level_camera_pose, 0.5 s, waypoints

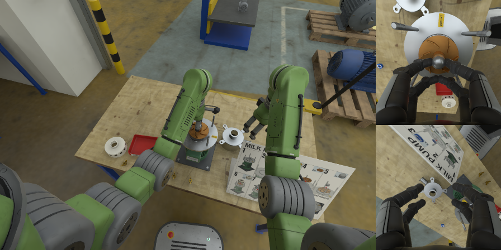R 273 584 371, 0 100 0, -88 0 -48, 54, tips 18 -35 147, 18 35 147, -18 35 146, -18 -35 147. L 31 647 437, 0 100 0, -24 0 -97, 17, tips 18 16 145, 18 -17 145, -18 -5 141, -18 5 141. Base. Head 6 56. Camera 1649, 0 83 56, 100 0 0
R568646343500600500412500452054t500500500i500500500m500500500r500500500 L508662359500600500476500403017t500500500i500500500m500500500r500500500 B500500500 E500500

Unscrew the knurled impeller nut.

Rr500499500 L508662358500600500518500402002t500470483i500542473m500529480r500471480
